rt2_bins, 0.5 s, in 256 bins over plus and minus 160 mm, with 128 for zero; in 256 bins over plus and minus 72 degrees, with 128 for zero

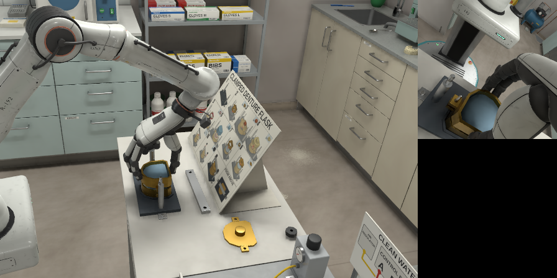R 533 77 80, 1 1 -100, -99 16 -1, 76, tips 21 18 177, 34 115 178, 9 116 178, -14 61 79, -31 60 73. Base. Camera 225 -909 824, 37 77 -52, 91 -40 6

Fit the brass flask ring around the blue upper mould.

0 128 128 120 128 128 128 124 125 93 135 130 146 130 129 147 132 128 128 128 128 128 128 128 128 128
